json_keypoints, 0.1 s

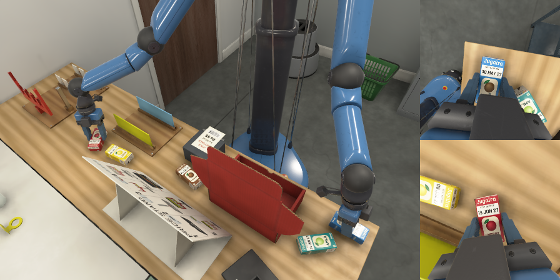R 421 -658 33, 21 5 -98, 23 -97 0, 52. L 603 320 33, 9 19 -98, 91 -42 0, 48. Base. Camera 1066 53 905, -62 -21 -76, -25 97 -7
{"right": {"points": [395.7, -663.9, 150.0, 412.5, -623.4, 32.7, 428.7, -693.1, 32.8]}, "left": {"points": [592.5, 296.8, 150.7, 634.1, 305.4, 33.4, 572.2, 333.7, 33.3]}, "base": [0.0, 0.0, 0.000]}

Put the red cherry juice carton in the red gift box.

{"right": {"points": [395.3, -663.4, 150.5, 412.4, -623.8, 33.2, 428.3, -692.0, 33.3]}, "left": {"points": [592.5, 296.6, 150.0, 633.1, 305.6, 32.7, 573.0, 333.0, 32.6]}}
